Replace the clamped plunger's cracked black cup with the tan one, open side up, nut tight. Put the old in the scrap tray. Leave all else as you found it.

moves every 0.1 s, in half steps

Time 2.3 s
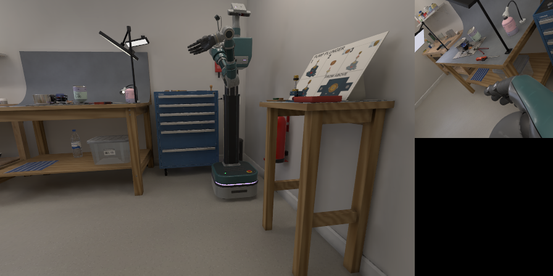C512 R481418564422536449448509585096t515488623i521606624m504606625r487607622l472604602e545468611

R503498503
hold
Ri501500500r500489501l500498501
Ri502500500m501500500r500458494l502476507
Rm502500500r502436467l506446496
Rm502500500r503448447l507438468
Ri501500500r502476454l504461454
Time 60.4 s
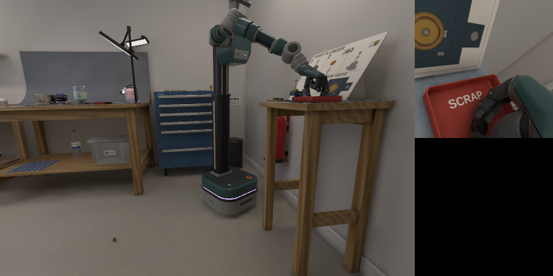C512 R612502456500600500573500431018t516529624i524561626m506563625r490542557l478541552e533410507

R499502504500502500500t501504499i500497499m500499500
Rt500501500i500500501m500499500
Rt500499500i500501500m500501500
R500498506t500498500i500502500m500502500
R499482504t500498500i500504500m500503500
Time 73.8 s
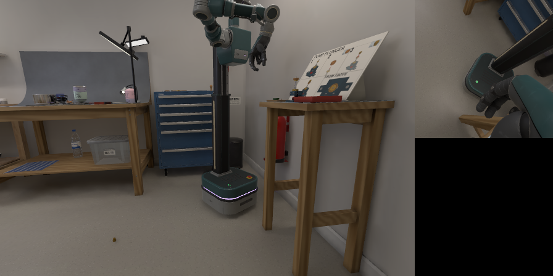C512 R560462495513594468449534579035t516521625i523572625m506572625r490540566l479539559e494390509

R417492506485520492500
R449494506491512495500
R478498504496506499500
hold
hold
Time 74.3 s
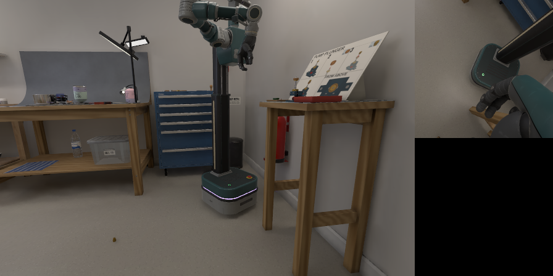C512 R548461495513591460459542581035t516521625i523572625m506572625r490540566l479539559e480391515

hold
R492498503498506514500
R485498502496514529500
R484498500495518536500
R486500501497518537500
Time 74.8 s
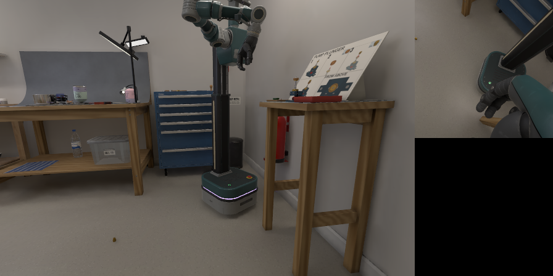C512 R545461495496590457459537583035t516521625i523572625m506572625r490540566l479539559e485390512

R483500501497518537500
R482500502495518539500
R480502501495518539500
R483502501497518537500e552496487
R483502498495518536500
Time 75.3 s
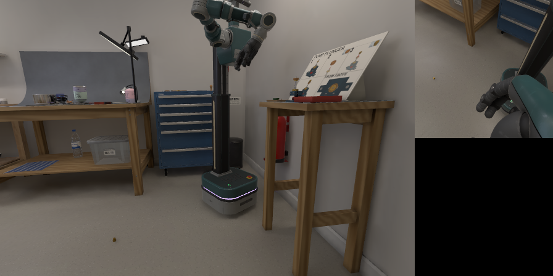C512 R539462494461582458461527588035t516521625i523572625m506572625r490540566l479539559e497389508

R484500500494516534500
R487502502496512523500
hold
hold
hold
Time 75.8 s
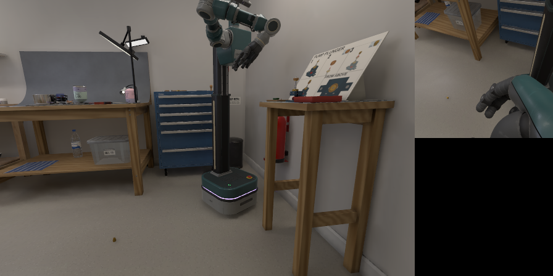C512 R536462494445573460465524591035t516521625i523572625m506572625r490540566l479539559e503390507

hold
B500499498
B502495493
R500498503 B505488484
B508481475
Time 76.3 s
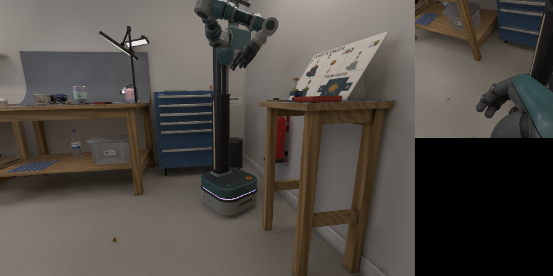C512 R532461492444573461467524591035t516521625i523572625m506572625r490540566l479539559e500390506

B510474466
B512468458
B514462451
B515458444
B516453439
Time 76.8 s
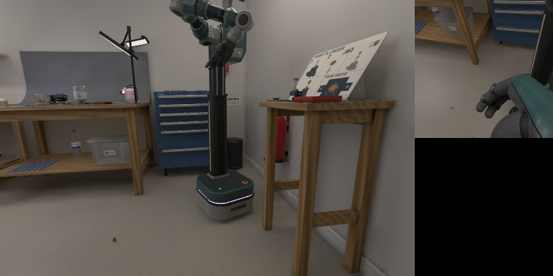C512 R498461480438573471483524596035t516521625i523572625m506572625r490540566l479539559e472390500

B517450434
B518447431
B519445428
B520443426
B520442425
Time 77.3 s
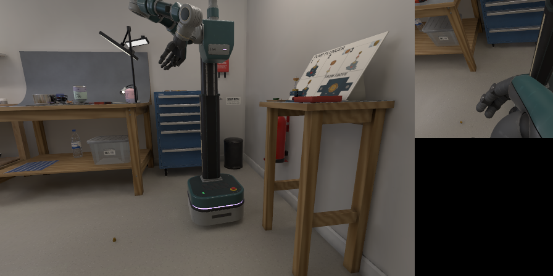C512 R445461472433573487507524597035t516521625i523572625m506572625r490540566l479539559e426390498

B519443426
B518444428
B518447430
B518450434
B517454439
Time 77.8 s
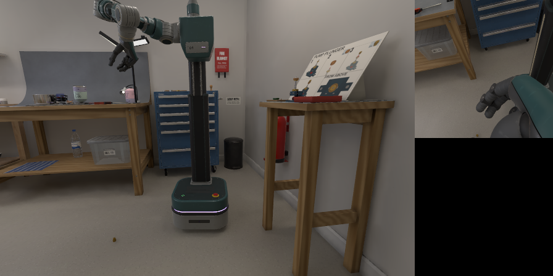C512 R392461478432573503530524592035t516521625i523572625m506572625r490540566l479539559e379390508

B515458445
B513462451
B512468458
B510474466
B508481474
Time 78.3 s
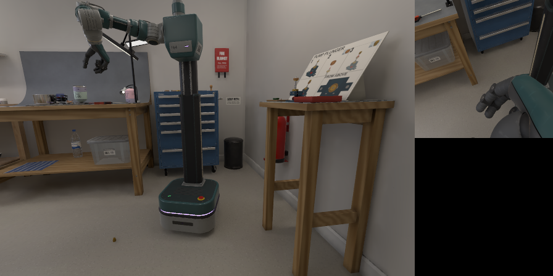C512 R361461488433573514544524587035t516521625i523572625m506572625r490540566l479539559e351390521

B505487483
B502494492
hold
hold
hold
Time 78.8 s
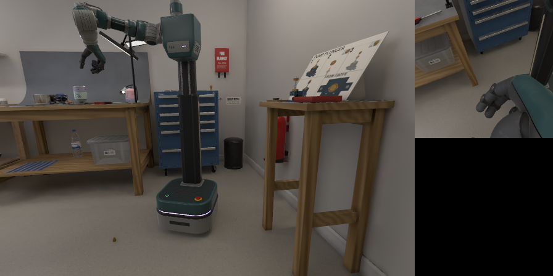C512 R357461490433573515545524586035t516521625i523572625m506572625r490540566l479539559e346390524

hold
hold
hold
hold
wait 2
R501504501
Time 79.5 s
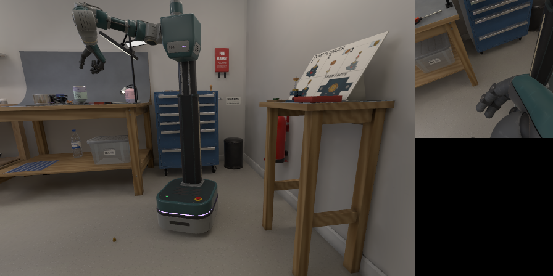C512 R357461490434573515546524586035t516521625i523572625m506572625r490540566l479539559e345390524

R501510501e500514500
R503518503e500522500
R503524503e500528500
R503530503e500532500
R501538501e500542500
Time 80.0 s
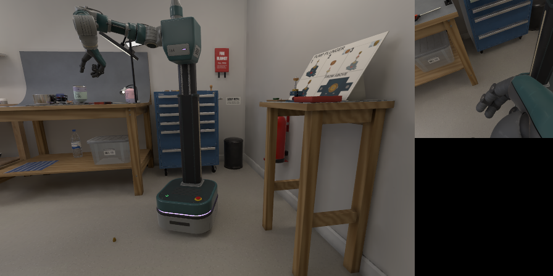C512 R357467490434573515546524586035t516521625i523572625m506572625r490540566l479539559e345395524

R503544500e500548500
R503550500e500552500
R503556503e500554497
R503550503e500546500
R503544503e500544500
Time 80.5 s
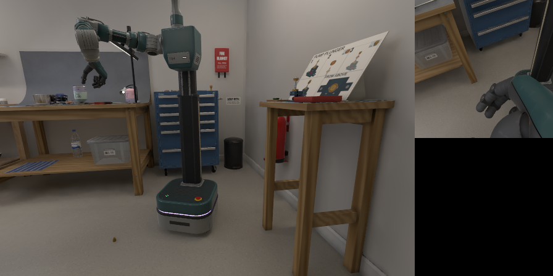C512 R357480490434573515546524586035t516521625i523572625m506572625r490540566l479539559e345407524

R503544500e500546500
R501546501e500548500
R501546501e500548500
R503544503e500548500
R503544503e500548500
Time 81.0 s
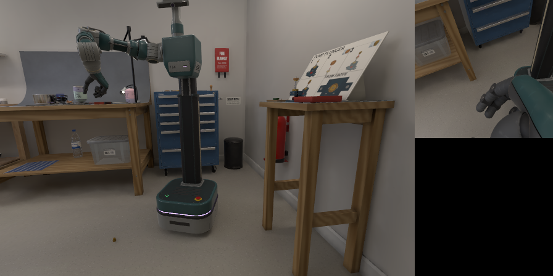C512 R357491490434573515546524586035t516521625i523572625m506572625r490540566l479539559e346419524

R501546501e500548500
R501548501e500550500
R503548500e500552500
R504548501e500552500
R503548503e500552500
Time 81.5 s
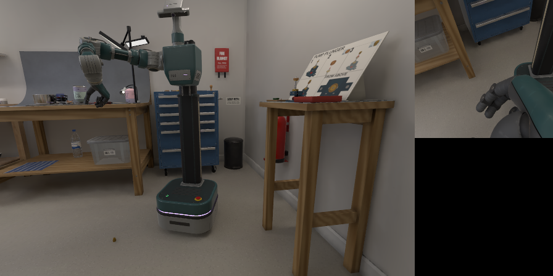C512 R357504490434573515546524586035t516521625i523572625m506572625r490540566l479539559e346431524

R503546503e500548500
R501546501e500548500
R501544501e500548500
R501548501e500550500
R501548501e500550500
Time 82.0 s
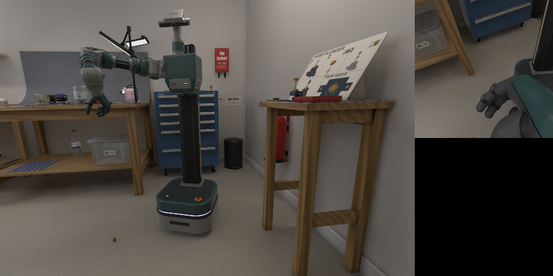C512 R357516490434573515546524586035t516521625i523572625m506572625r490540566l479539559e346443524

R501550501e500552500
R501548501e500552500
R501548501e500552500
R501548501e500550500
R503548503e500550500
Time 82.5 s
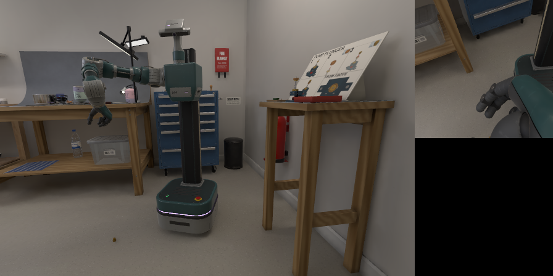C512 R357528490434573515546524586035t516521625i523572625m506572625r490540566l479539559e345456524

R504546501e500550500
R503546500e500550500
R501548501e500550500
R501550501e500550500
R501548501e500550500
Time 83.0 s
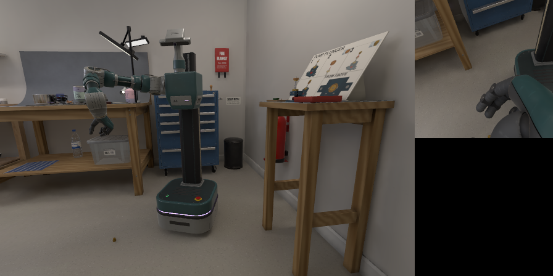C512 R357541490434573515546524586035t516521625i523572625m506572625r490540566l479539559e346468524

R501546501e500552500
R501546501e500550500
R501550501e500552500
R501548501e500550500
R501544501e500550500
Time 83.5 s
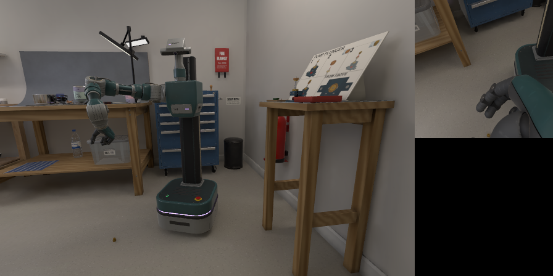C512 R357553490434573515546524586035t516521625i523572625m506572625r490540566l479539559e346480524

R501538501e499546501
R503532500e499540501
R503526503e500530500
R501518501e500522500
R501510501
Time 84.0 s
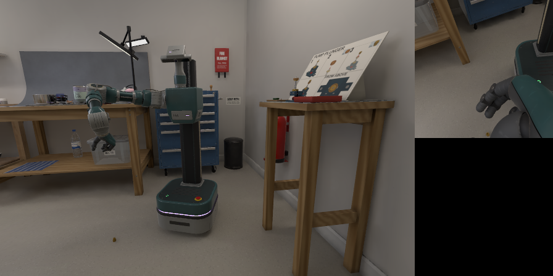C512 R357561490434573515546524586035t516521625i523572625m506572625r490540566l479539559e345489524

hold
hold
hold
hold
R501502501e500506500
R501508501e500512500
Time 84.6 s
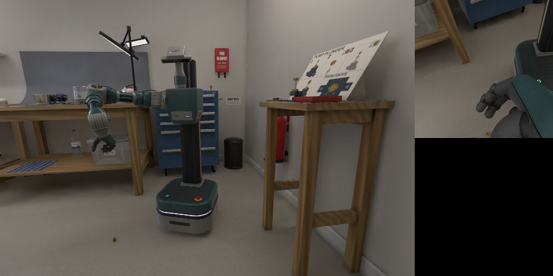C512 R357562490434573515546524586035t516521625i523572625m506572625r490540566l479539559e345490524

R501516501e500518500
R501522501e500524500
R503530500e500532500
R503538500e501540499
R501544501e501546499
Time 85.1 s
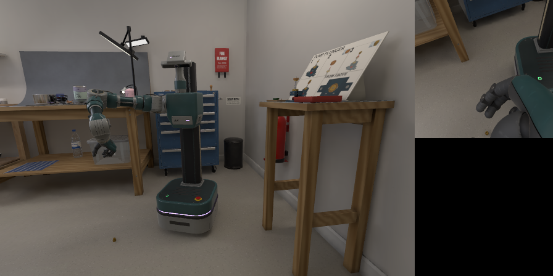C512 R357569490434573515546524586035t516521625i523572625m506572625r490540566l479539559e345496524

R501550501e500550500
R501556501e500554500
R501556501e500554500
R501552501e500552500
R501548501e500550500
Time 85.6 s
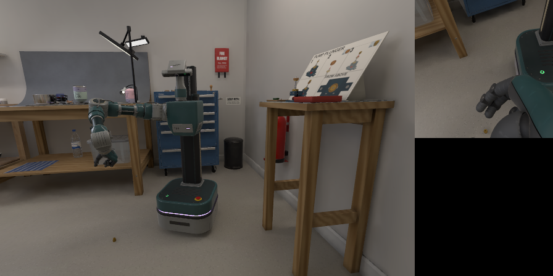C512 R357583490434573515546524586035t516521625i523572625m506572625r490540566l479539559e345509524

R501550501e500552500
R501548501e500552500
R501548501e500550500
R501546501e500550500
R501548501e500550500
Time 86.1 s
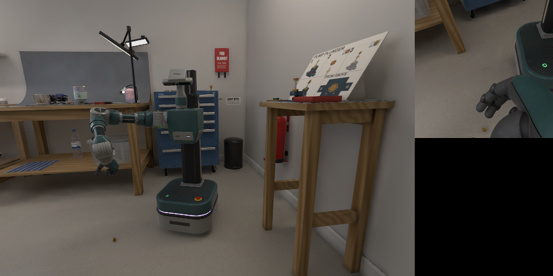C512 R357595491434573515546524586035t516521625i523572625m506572625r490540566l479539559e345522524

R500548500e500552500
R500550500e500552500
R503550500e501552499
R501546501e500550500
R501544501e500548500
